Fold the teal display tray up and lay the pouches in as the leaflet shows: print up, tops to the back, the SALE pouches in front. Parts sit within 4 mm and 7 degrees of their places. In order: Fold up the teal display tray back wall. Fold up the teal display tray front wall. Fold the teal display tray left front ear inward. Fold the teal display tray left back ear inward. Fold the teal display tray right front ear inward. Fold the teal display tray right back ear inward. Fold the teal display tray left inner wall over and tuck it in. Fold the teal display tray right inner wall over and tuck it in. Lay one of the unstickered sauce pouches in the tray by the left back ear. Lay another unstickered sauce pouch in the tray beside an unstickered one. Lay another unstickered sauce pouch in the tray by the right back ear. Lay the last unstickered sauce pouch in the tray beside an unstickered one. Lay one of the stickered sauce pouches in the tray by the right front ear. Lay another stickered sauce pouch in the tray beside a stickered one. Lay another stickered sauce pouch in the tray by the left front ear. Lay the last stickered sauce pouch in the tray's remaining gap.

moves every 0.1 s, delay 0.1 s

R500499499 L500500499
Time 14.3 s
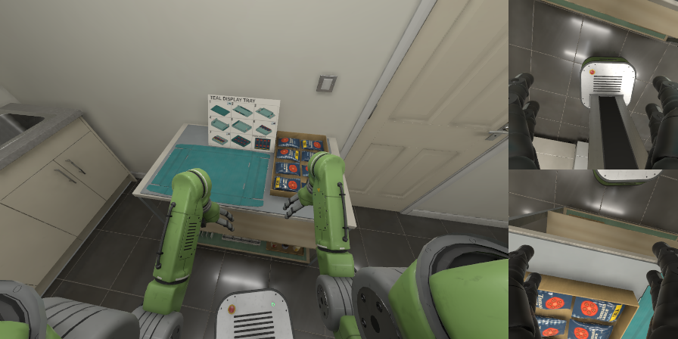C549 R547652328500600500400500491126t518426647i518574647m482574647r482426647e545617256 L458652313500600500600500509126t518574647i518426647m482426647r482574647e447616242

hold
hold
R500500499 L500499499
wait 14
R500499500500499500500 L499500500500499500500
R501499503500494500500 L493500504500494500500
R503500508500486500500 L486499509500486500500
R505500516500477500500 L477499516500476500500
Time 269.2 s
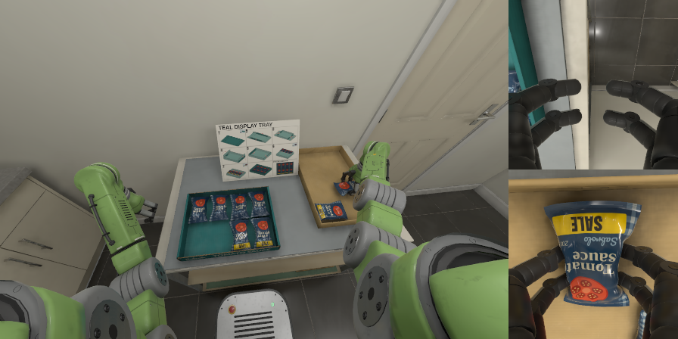C549 R621682375500600500511500401047t519467645i518530645m482531645r482470645e582603310 L390657323500600500400500491024t519520631i518480631m482480631r482519630e430622264

R499500499t500513498i500485497m500484497
R499497499t500509499i500490498m500490498r500510498
R499491499t500505500i500493499m500494499r500506499
R499478498t500503500i500496500m500496500r500503500
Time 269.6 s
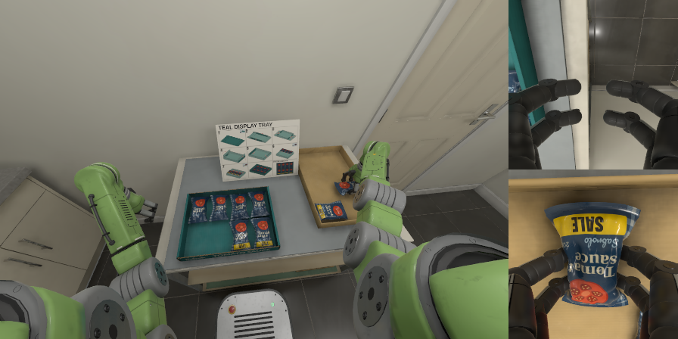C550 R620682375500600500511500401037t519473645i518526645m482527645r482475645e581603310 L390657323500600500400500491024t519520631i518480631m482480631r482519630e430622263

R496465497500501500500t500503500i500497500m500497500r500502500
R484464493500504500500t500503500i500497500m500498500r500502500
R468470488499508500500t500503500i500497500m500498500r500502500
R452479482498512500500t500503500i500497500r500502500
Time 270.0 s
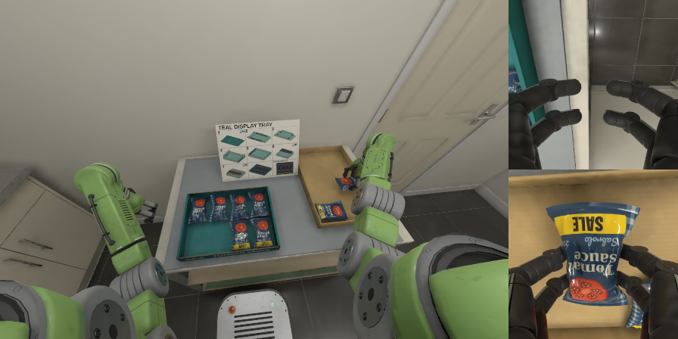C550 R616670373500600500507500400043t519470647i518529647m482530646r482471647e578603306 L390657323500600500400500491024t519520631i518480631m482480631r482519630e430622263

R440487479498514500500i500497499m500497499
R435494477497515501500t500503499i500497499m500497499r500503499
R435497477497516501500i500497499r500503499
R435499477497516501500m500496500
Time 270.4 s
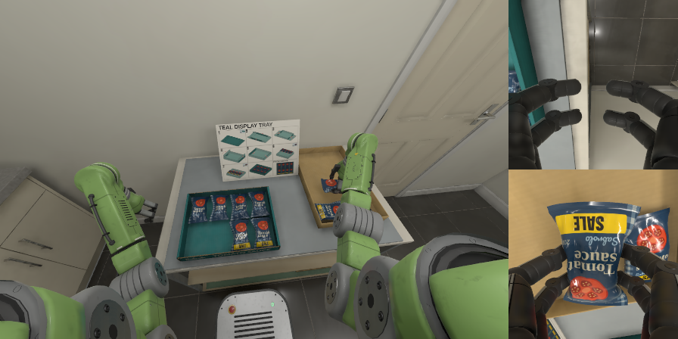C550 R591665365500600498486498401047t519469647i518532647m482533647r482470647e565611296 L390657323500600500400500491024t519520631i518480631m482480631r482519630e430622264

R435500477497516501500m500496500
R435499477497516502500
R435499476498516502500r500503499
R435499477498516502500i500496499
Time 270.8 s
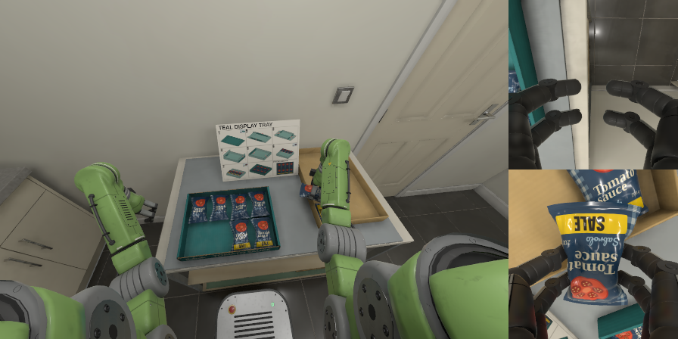C550 R564665355499600496463496407047t519469647i518532647m482533647r482469647e553617285 L390657323500600500400500491024t519520631i518480631m482480631r482519630e430622264

R435500477497516502500
R435500477497516502500
R436499477498516502500r500503500
R435499477498516502500
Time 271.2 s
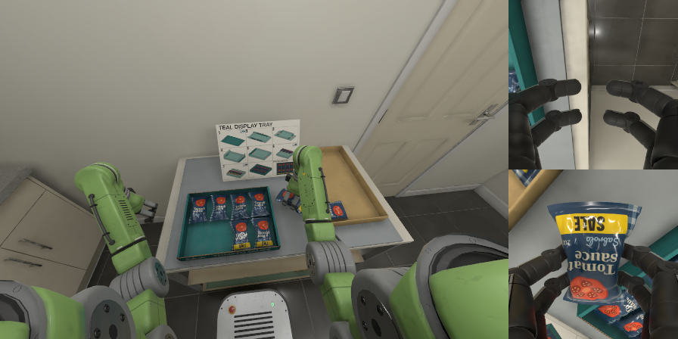C549 R536665346496600494443493418048t519469647i518532647m482533647r482469647e544621276 L390657323500600500400500491024t519520631i518480631m482480631r482519630e430622264

R436500477498516502500
R435500476498516502500m500496499
R436499476498516503500
R436499476499516503500
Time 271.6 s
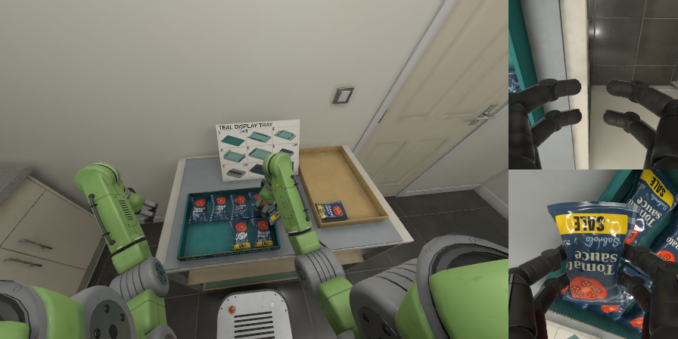C549 R509665337493600493425491434048t519469647i518532647m482533647r482468647e538625271 L390657323500600500400500491024t519520631i518480631m482480631r482519630e430622264

R436499476499516503500
R436499476499516503500
R436498477499516503500
R436498477499516503500
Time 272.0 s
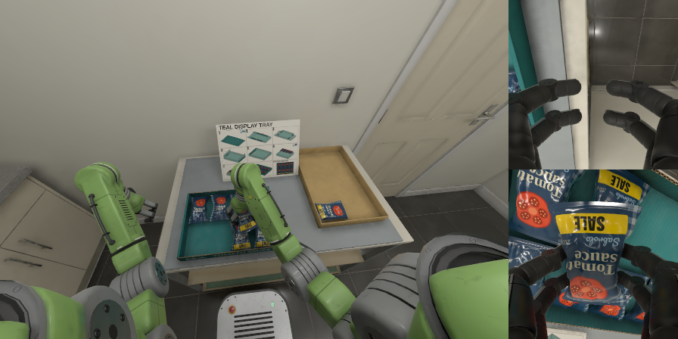C549 R481666327490599494412488454048t519469647i518532647m482533647r482468647e530630271 L390657323500600500400500491024t519520631i518480631m482480631r482519630e430622264

R437499477499515503500
R440501477499515503500
R444503479500514503500
R450506481500512503500
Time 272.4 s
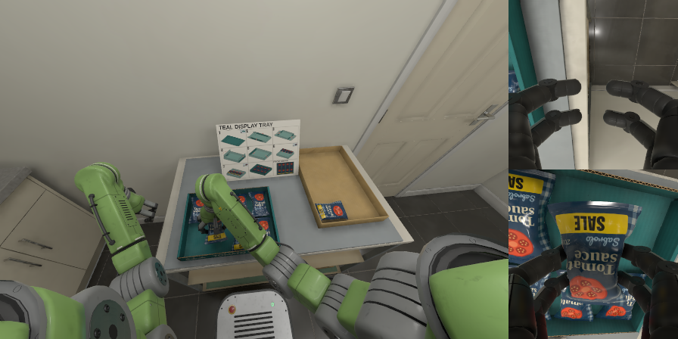C549 R455667318486599496404486474048t519469647i518532647m482533647r482468647e519634273 L390657323500600500400500491024t519520631i518480631m482480631r482519630e431622264

R455509483500511503500
R466508486500509503500
R477504490500506502500
R489501495500503502500
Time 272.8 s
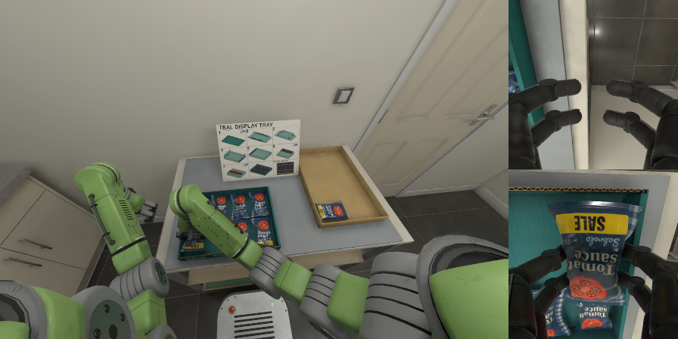C549 R438670312484599498402484488048t519469647i518532647m482533647r482469647e510634273 L390657323500600500400500491024t519520631i518480631m482480631r482519630e431622264

R497499498
hold
hold
R503503499
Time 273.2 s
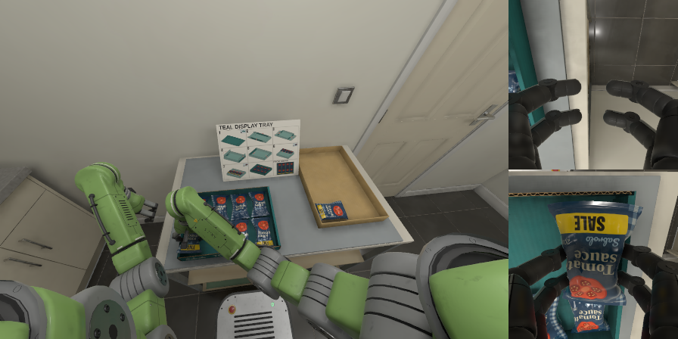C549 R436671312483598498402483490048t519469647i518532647m482533647r482469647e508634273 L390657323500600500400500491024t519520631i518480631m482480631r482519630e431622264

R504508499
R506514498
R507517497
R506516498
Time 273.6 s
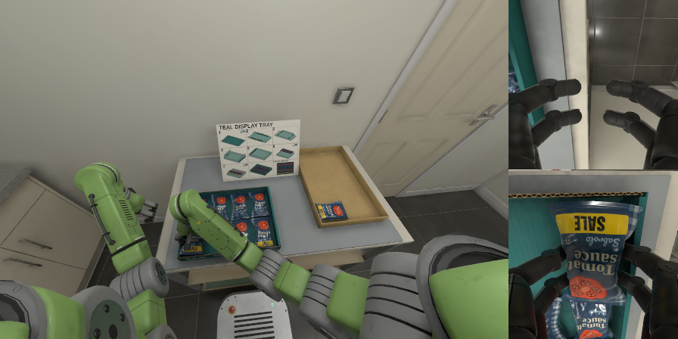C549 R438676311483599498402483490048t519469647i518532647m482533647r482469647e510636272 L390657323500600500400500491024t519520631i518480631m482480631r482519630e431622264

R504513499
R502509499
R501506499
hold
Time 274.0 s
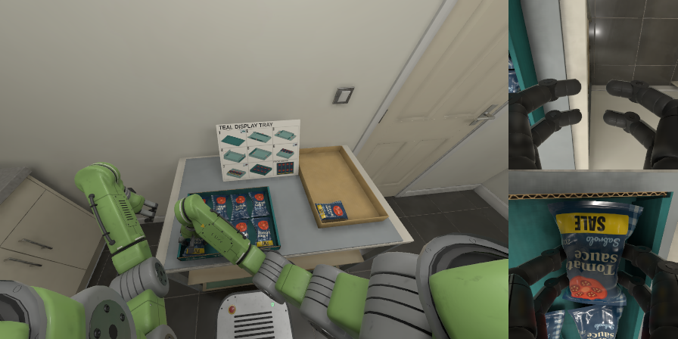C549 R438681311483598498402483490048t519469647i518532647m482533647r482469647e512638271 L390657323500600500400500491024t519520631i518480631m482480631r482519630e431622264

hold
Rt500503500
hold
Ri500496500
R502501499500500501500t500500499i500500499m500499500r500499500
R503501499500500503500t500493500i500507500m500506500r500492500
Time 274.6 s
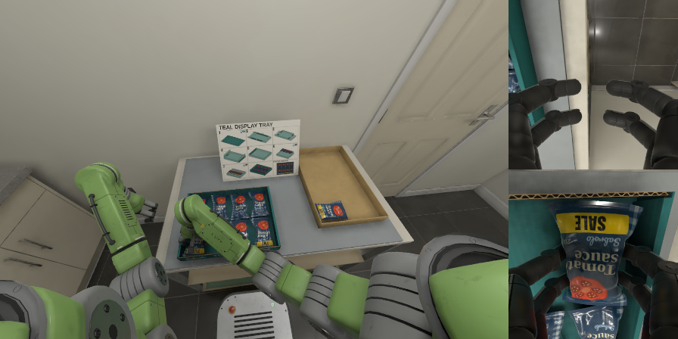C549 R438681311483599498402483490049t519468647i518533647m482533647r482469647e512638271 L390657324500600500400500491024t519520631i518480631m482480631r482519630e430622264

R504500499500500505500t500489500i500511500m500510500r500487500
R504498500499500507500t500490500i500510500m500510500r500488500
R505492500499500507500i500508499m500508499r500491499
R508486500499500505500i500505499r500496499
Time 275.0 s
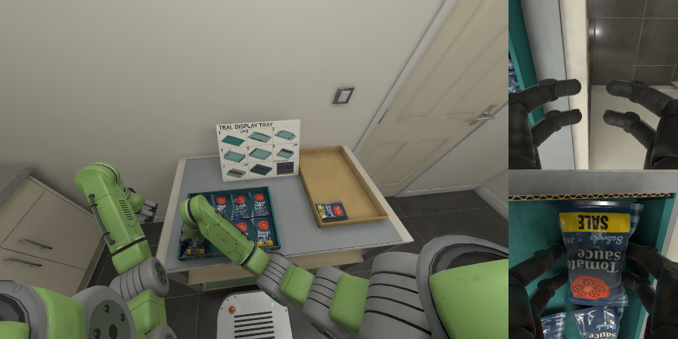C549 R439681311477597498403477490068t519458647i518542647m482542647r482458647e515639270 L390657324500600500400500491024t519520631i518480631m482480631r482519630e431622264

R515475501500502502500i500501500m500501500r500499500
R525468503500506500500i500499500m500499500r500501500
R541470507500512498500
R555478511500516496500
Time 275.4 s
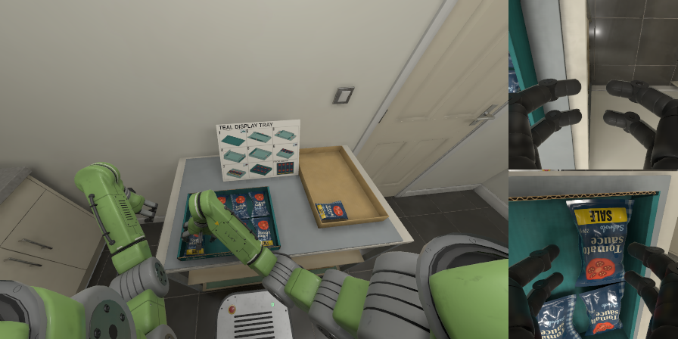C549 R445671312472596499404472494075t519455647i518546647m482546647r482455646e519640269 L390657323500600500400500491024t519520631i518480631m482480631r482519630e431622264

R563488513499519495500
R566495515499521495500
R566499519499522495500
R565500523499522495500
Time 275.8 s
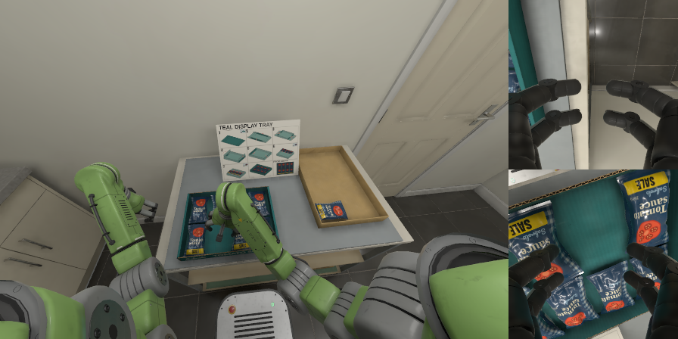C549 R470665318477597505405477520074t519455647i518545646m482545646r482455646e530641265 L390657323500600500400500491024t519520631i518480631m482480631r482519630e430622264

R562500528498522495500
R561500532498522495500
R561501532498521496500
R563500529498520496500
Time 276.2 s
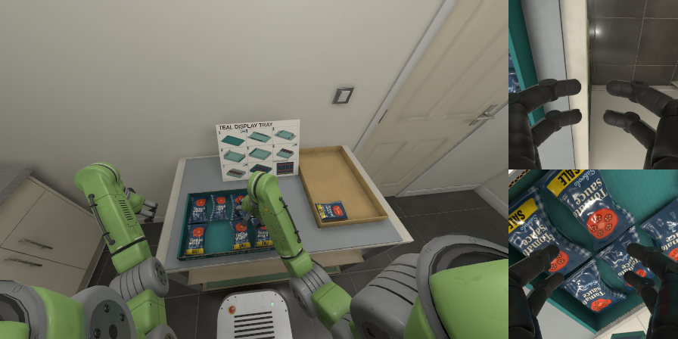C549 R497665330485598508415483549074t519455647i518545646m482545646r482455646e537640264 L390657324500600500400500491024t519520631i518480631m482480631r482519630e430622264

R566500524498520496500
R568500519498519496500
R568500513498519496500
R569500509498519497500
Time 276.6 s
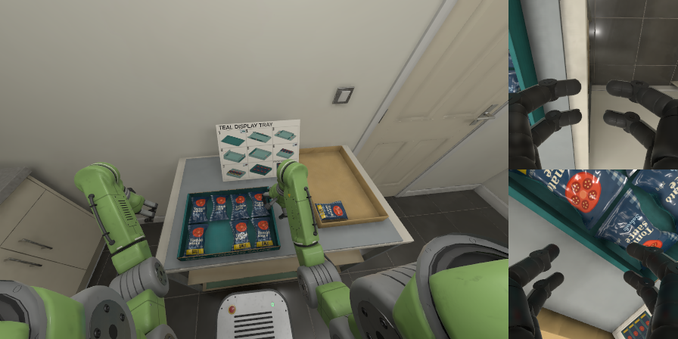C549 R524665340491599508432488572074t519455647i518545646m482545646r482455646e542638267 L390657323500600500400500491024t519520631i518480631m482480631r482519630e430622264

R570500504497520497500
R570500499497521497500
R569500495497521497500
R566501494496521497500
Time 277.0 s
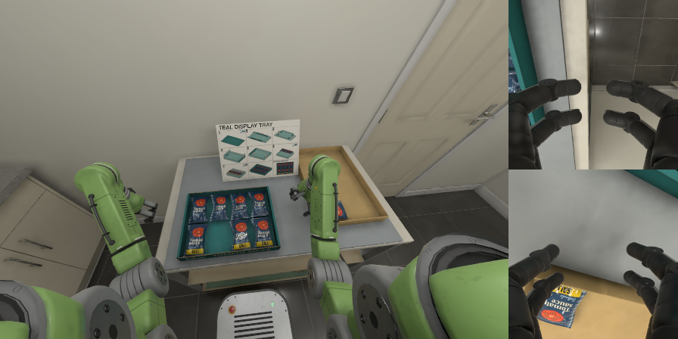C549 R553665342496600506455493589074t519455647i518545646m482545646r482455646e548635269 L390657323500600500400500491024t519520631i518480631m482480631r482519630e430622264

R560503498496519498500
R553505503497517498500
R540505505498513498500
R527504504499508498500
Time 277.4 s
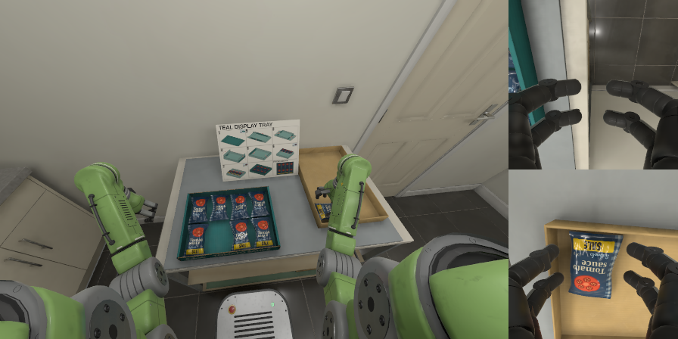C549 R578667342498600501481498598074t519455647i518545646m482545646r482455646e554633274 L390657324500600500400500491024t519520631i518480631m482480631r482519630e430622264

R514501502500504499500
hold
R500499498
R500499498500500499500
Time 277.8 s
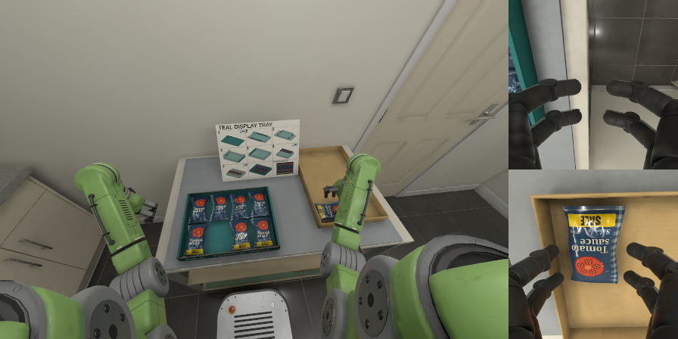C550 R586668343499600501489499599074t519455647i518545646m482545646r482455646e557633276 L390657323500600500400500491024t519520631i518480631m482480631r482519630e430622264

hold
R500500500t500497499i500503500m500503500r500497500
R502504500500501500500t500493499i500507500m500507500r500493500
R504508501t500494500
